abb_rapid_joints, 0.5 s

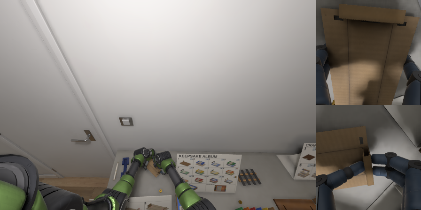R joints -36 17 57 12 -49 154, 464 63 55, -13 -20 -97, -54 -81 24, 7, tips 0 -13 129, 12 12 130, -12 12 130. L joints -2 8 61 35 -38 128, 527 161 19, -2 -3 -100, 84 -54 0, 119, tips 0 69 147, 12 -68 148, -12 -68 148. Torso joints 831. Base. Camera 116 18 1043, 72 15 -68, 20 -98 0
T_ROB_R: MoveAbsJ [-35.9,16.5,56.9,11.7,-49.0,154.1], vmax, fine, tool0;
T_ROB_R: g_MoveTo 7.5;
T_ROB_R: Set_thumb [0.0,-12.9,128.8];
T_ROB_R: Set_index [11.5,11.5,130.0];
T_ROB_R: Set_middle [-11.5,12.0,130.2];
T_ROB_L: MoveAbsJ [-2.1,7.5,60.5,35.2,-38.2,127.7], vmax, fine, tool0;
T_ROB_L: g_MoveTo 119.5;
T_ROB_L: Set_thumb [0.0,68.5,146.9];
T_ROB_L: Set_index [11.5,-68.0,147.7];
T_ROB_L: Set_middle [-11.5,-68.1,147.6];
Set_torso [830.6];
Set_base [0.0,0.0,0.0];

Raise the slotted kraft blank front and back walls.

T_ROB_R: MoveAbsJ [-35.2,18.3,47.1,16.3,-39.6,147.7], vmax, fine, tool0;
T_ROB_R: g_MoveTo 22.3;
T_ROB_R: Set_thumb [0.0,-23.2,128.9];
T_ROB_R: Set_index [11.5,21.3,130.3];
T_ROB_R: Set_middle [-11.5,21.5,130.5];
T_ROB_L: MoveAbsJ [-2.1,7.0,62.2,34.4,-39.2,128.6], vmax, fine, tool0;
T_ROB_L: g_MoveTo 102.8;
T_ROB_L: Set_thumb [0.0,57.4,149.9];
T_ROB_L: Set_index [11.5,-58.8,150.2];
T_ROB_L: Set_middle [-11.5,-59.3,149.5];
Set_base [0.1,0.1,0.0];
